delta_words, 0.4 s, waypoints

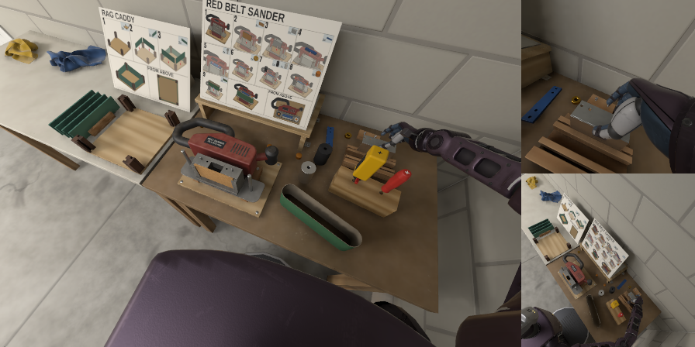R 412 528 419, -37 90 22, 41 -6 91, 30, tips 12 10 105, 12 68 105, 5 37 62, -8 33 55, -18 33 50. Base. Head 19 61. Camera 626, 0 88 48, 100 0 0

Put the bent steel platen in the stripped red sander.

R down 7 away 1 open 2t500499500i500501500m500500500r500500499l500500499 B500500500
